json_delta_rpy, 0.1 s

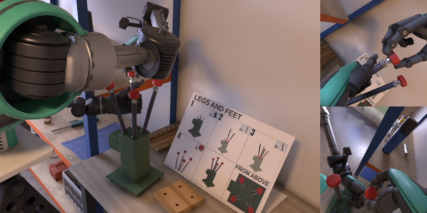R 518 81 395, -15 -15 -98, 17 97 -18, 28, tips 15 25 124, 24 68 126, 7 67 125, -10 40 66, -22 39 59. L 508 16 317, 23 -96 15, -96 -20 18, 0, tips 65 -97 78, 23 -44 57, 5 -45 54, -12 -45 55, -29 -43 65. Base. Camera -284 -741 897, 66 58 -48, 66 -75 1

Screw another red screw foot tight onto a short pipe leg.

{"right": {"position": {"x": 0.0, "y": 0.5, "z": 0.3}, "rotation": {"roll": 0.1, "pitch": -0.3, "yaw": -1.8}, "grip": 0.14, "thumb": {"thumb_x": 1.1, "thumb_y": 12.7, "thumb_z": -2.9}, "index": {"index_x": -0.9, "index_y": -6.4, "index_z": -1.8}, "middle": {"middle_x": -1.0, "middle_y": -5.7, "middle_z": -2.0}, "ring": {"ring_x": 0.0, "ring_y": 0.0, "ring_z": -1.1}, "little": {"little_x": 0.8, "little_y": 0.0, "little_z": -1.1}}, "left": {"little": {"little_x": 0.1, "little_y": 0.3, "little_z": -1.1}}}
